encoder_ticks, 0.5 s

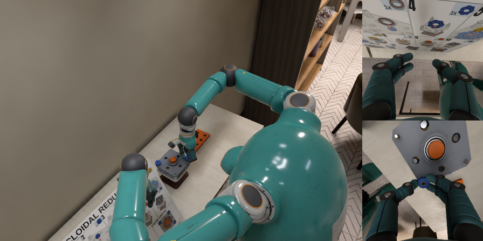R joints 92 36 -74 111 87 -88 118, 365 -6 124, 0 0 -100, 91 -41 0, 13, tips 0 -16 145, 12 14 145, -12 15 147. L joints 125 103 -110 134 -74 79 -40, 313 322 218, -1 -1 -100, -1 -100 1, 39, tips 0 29 145, 12 -27 147, -12 -27 147. Torso joints 473. Base. Camera -83 642 1082, 43 -59 -69, -82 -58 -2
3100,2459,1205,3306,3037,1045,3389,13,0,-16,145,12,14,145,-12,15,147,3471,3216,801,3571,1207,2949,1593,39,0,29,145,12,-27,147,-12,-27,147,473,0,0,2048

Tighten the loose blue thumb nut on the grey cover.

3100,2460,1206,3307,3038,1045,3395,21,0,-21,145,12,18,146,-12,20,147,3471,3216,801,3571,1207,2949,1593,39,0,29,145,12,-27,147,-12,-26,146,473,0,0,2048
